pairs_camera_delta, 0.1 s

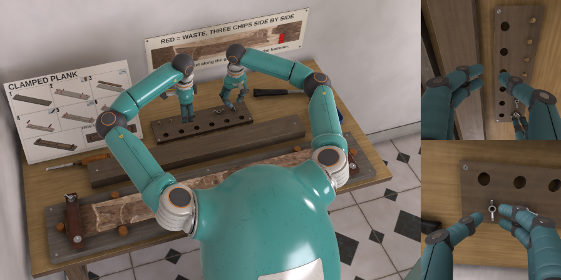R 91 -149 1869, 1 64 77, -90 33 -27, 22, tips 0 -20 146, 12 19 147, -12 19 147. L -88 -89 1719, -1 64 77, -23 -75 62, 21, tips 0 20 146, 12 -19 146, -12 -19 147. Base. Camera 1376, 0 -64 -77

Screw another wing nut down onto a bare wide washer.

R: position x=-1 y=+12 z=+15 rotation rx=+0.1 ry=-0.3 rz=-0.2 grip=-1 thumb thumb_x=+0 thumb_y=+0 thumb_z=+0 index index_x=+0 index_y=+0 index_z=+1 middle middle_x=+0 middle_y=+0 middle_z=+0 | L: grip=+1 thumb thumb_x=+0 thumb_y=+0 thumb_z=+0 index index_x=+0 index_y=-1 index_z=+0 middle middle_x=+0 middle_y=+0 middle_z=+0
